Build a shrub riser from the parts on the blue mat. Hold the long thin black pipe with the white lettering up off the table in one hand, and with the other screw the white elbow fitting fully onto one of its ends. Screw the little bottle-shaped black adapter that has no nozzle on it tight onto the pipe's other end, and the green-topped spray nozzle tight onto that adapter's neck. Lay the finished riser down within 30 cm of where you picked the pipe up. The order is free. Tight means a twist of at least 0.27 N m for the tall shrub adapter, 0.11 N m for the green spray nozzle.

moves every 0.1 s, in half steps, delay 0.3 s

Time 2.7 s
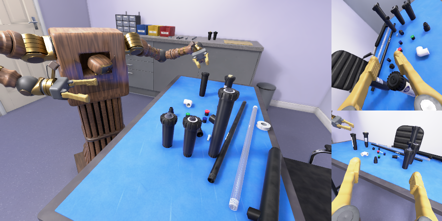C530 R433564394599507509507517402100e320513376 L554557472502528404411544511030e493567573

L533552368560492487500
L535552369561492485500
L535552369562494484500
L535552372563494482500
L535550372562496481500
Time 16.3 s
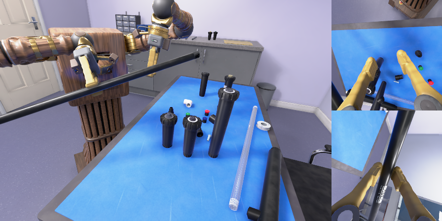C530 R448545352537550422490419443020e358529366 L490552399480597489528517594042e523515479

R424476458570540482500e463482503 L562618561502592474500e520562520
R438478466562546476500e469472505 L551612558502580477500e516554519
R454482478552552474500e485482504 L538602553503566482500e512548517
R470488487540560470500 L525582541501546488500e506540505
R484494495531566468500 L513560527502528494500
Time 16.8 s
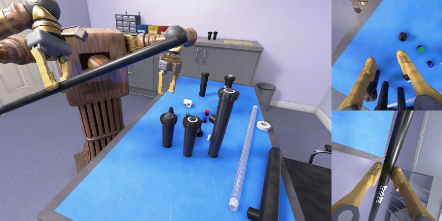C530 R433542342526580446466455417020e349527366 L504573409492600497580508559042e527524486

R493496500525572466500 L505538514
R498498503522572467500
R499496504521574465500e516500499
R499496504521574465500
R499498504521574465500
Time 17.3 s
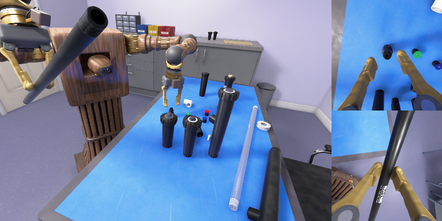C530 R427540339525588460424493436020e345524367 L509590416499600500595501530042e530531492

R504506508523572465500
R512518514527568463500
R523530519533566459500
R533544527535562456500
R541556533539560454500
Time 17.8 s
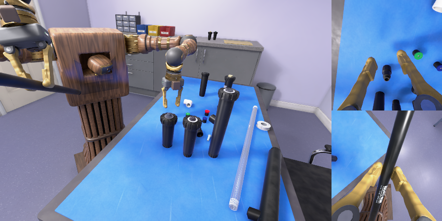C530 R428540339525588460404518478020e344524367 L509591417500600500595500530042e530531491

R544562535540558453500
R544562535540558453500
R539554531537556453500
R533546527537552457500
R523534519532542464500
